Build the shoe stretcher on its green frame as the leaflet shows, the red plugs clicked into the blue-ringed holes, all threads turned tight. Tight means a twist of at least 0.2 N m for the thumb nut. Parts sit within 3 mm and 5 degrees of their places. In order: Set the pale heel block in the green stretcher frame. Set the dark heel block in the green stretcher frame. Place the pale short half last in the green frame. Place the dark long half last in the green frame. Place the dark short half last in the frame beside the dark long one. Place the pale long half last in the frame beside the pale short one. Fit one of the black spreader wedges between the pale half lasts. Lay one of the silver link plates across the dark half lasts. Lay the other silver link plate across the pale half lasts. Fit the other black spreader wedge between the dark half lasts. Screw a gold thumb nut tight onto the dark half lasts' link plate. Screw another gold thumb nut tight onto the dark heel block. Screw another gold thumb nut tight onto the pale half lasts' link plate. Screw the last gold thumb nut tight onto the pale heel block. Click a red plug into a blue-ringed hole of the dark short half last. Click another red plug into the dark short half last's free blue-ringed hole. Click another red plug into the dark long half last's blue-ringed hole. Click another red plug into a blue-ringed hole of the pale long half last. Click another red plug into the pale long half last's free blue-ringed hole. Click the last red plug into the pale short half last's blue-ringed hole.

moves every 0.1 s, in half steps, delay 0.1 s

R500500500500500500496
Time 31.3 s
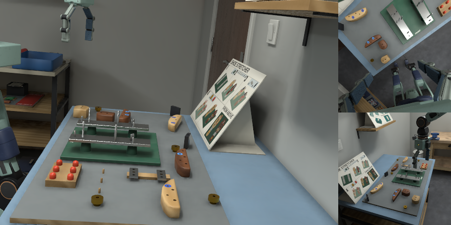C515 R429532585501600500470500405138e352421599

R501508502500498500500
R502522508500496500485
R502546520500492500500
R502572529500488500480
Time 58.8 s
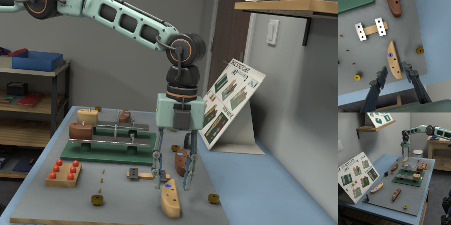C515 R513587446502600499600498508051e433499481

hold
hold
hold
R499514498500500500497
R498526496500500500495
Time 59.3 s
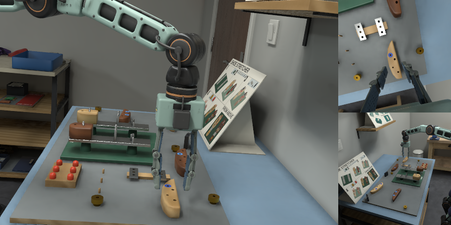C515 R513588446502600499600498508048e433500481

R498530496
R500524500
R500516500
R500508500
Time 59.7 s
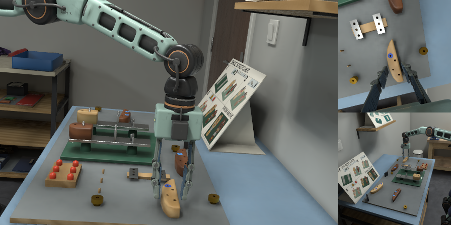C515 R513593446502600499600498508046e434503481

hold
R500500500500500500478
hold
hold
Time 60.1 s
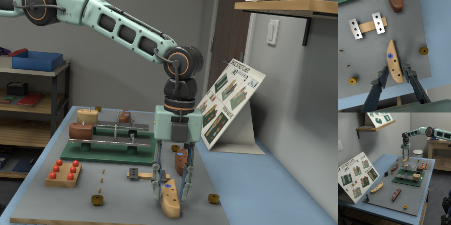C515 R513593446502600499600498508036e434503481

hold
hold
hold
hold
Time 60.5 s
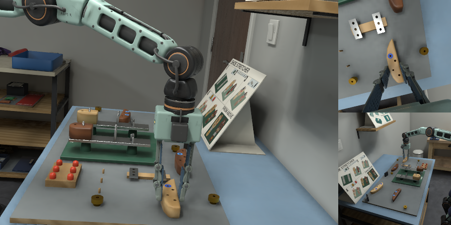C515 R513593446502600499600498508035e434503481

hold
R498488505500504500500
R495474516500508500500
R487458543500516500500
R477454574500528500500
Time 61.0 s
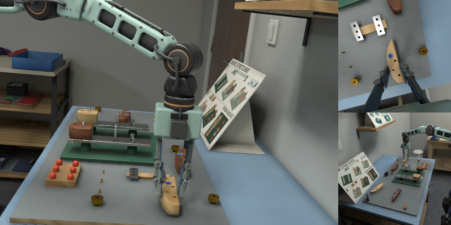C515 R512590448502600499600498503035e433492482

R469454594501538502500
R464458606501542502500
R463466611501544502500
R462468614501546502500
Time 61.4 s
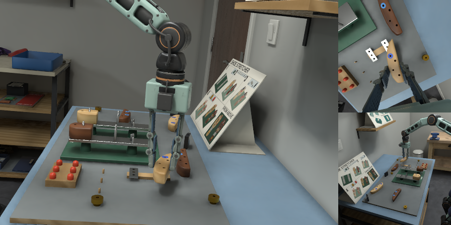C515 R506581469503600499597497475035e428468493

R464470613504546503500
R464472613504546503500
R464474613501546502500
R465474615501546502500
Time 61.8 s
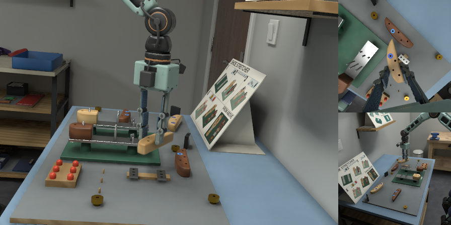C515 R497575494502600500582498443035e423454508

R465474615501546502500
R464476613501546502500
R465476615501546502500
R465478615501546502500
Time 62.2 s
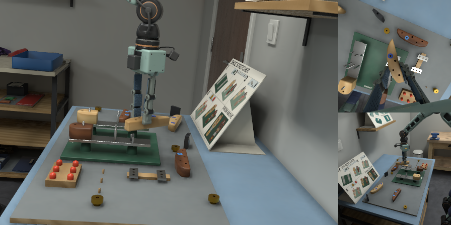C515 R489569519502600499558498418035e417446523

R465480615501546502500
R466484612501546502500e472482570
R470490599500542500500
R474498585500534500500
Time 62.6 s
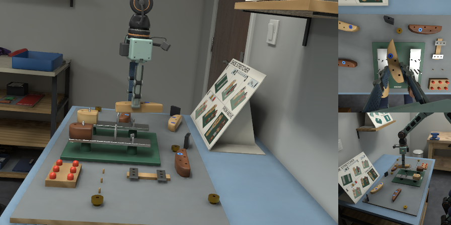C515 R481565543501600500527499404035e411442538

R481506565502526499500
R486512546503518501500
R493516524501510502500
R497516511500504500500
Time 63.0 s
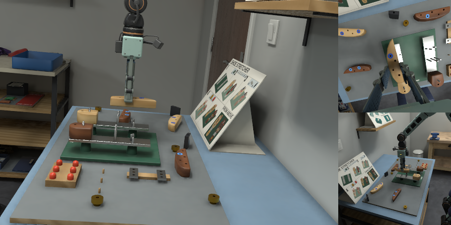C515 R477567556501600500509500400035e410442544

R499512503
R499506498
hold
R500500500
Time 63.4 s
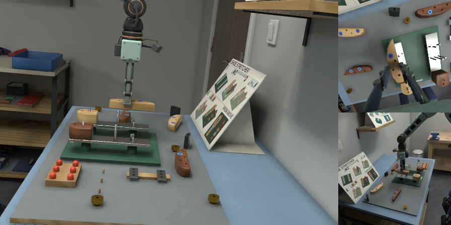C515 R477569557501600500508500400035e410443544

hold
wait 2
R501502502
R502506504
R502510504498500501500
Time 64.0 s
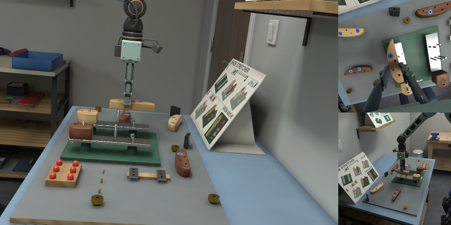C515 R477570557501600500508500400035e411443544

R501508502
R500508500
R500508500
R500510500
